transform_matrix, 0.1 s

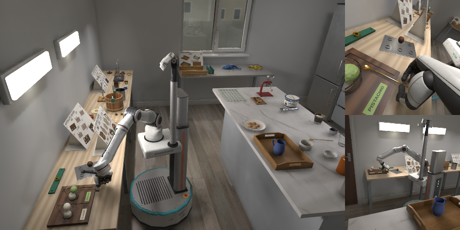R 561 391 26, 23 8 -97, -21 -97 -13, 2, tips 24 50 155, 26 84 157, 9 62 105, -14 57 93, -30 55 84. Base. Camera 484 1684 1242, -29 -83 -47, -95 32 1
matrix: 0.950 -0.214 0.225 0.561 -0.238 -0.968 0.084 0.391 0.200 -0.133 -0.971 0.026; gripper: 0.002; thumb: 0.024 0.050 0.155; index: 0.026 0.084 0.157; middle: 0.009 0.062 0.105; ring: -0.014 0.057 0.093; little: -0.030 0.055 0.084
base: 0.000 0.000 0.000

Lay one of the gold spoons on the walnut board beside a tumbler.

matrix: 0.951 -0.214 0.225 0.559 -0.238 -0.968 0.084 0.391 0.200 -0.134 -0.971 0.015; thumb: 0.025 0.050 0.155
